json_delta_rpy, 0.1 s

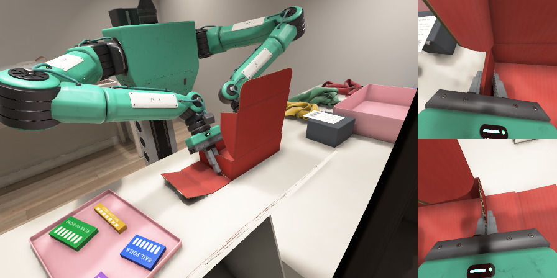R 534 -114 802, 54 -1 -84, -1 -100 0, 3. L 544 120 817, 63 23 -74, -3 -95 -32, 26. Base. Camera 940 -463 1184, -69 55 -46, 66 75 -9

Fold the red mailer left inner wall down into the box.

{"right": {"grip": 0.00}, "left": {"position": {"x": 0.4, "y": 0.3, "z": 0.4}, "rotation": {"roll": -0.1, "pitch": 0.1, "yaw": -0.2}, "grip": 0.16}}
